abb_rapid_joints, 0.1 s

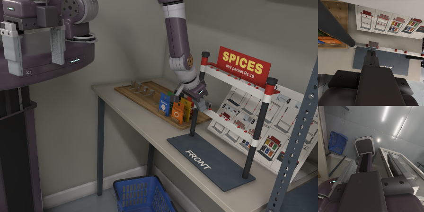R joints 0 -1 -4 139 1 45 0, 298 -186 418, 1 1 -100, 0 -100 -1, 94. L joints 13 39 39 87 71 -26 -28, 483 382 174, 28 49 -83, 86 -50 -1, 3. Torso joints 863. Base. Camera 767 -573 601, -40 82 -41, 88 47 10
T_ROB_R: MoveAbsJ [-0.2,-1.1,-4.2,139.4,0.6,45.5,-0.2], vmax, fine, tool0;
T_ROB_R: g_MoveTo 94.0;
T_ROB_L: MoveAbsJ [13.0,38.8,38.6,86.7,71.0,-26.0,-27.9], vmax, fine, tool0;
T_ROB_L: g_MoveTo 3.1;
Set_torso [862.5];
Set_base [0.0,0.0,0.0];

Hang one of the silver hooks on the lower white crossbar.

T_ROB_R: MoveAbsJ [-0.2,-0.9,-4.2,139.2,0.5,45.5,-0.1], vmax, fine, tool0;
T_ROB_L: MoveAbsJ [12.9,40.3,38.9,85.4,70.6,-26.3,-27.2], vmax, fine, tool0;
T_ROB_L: g_MoveTo 0.0;
Set_base [-0.2,0.0,0.0];
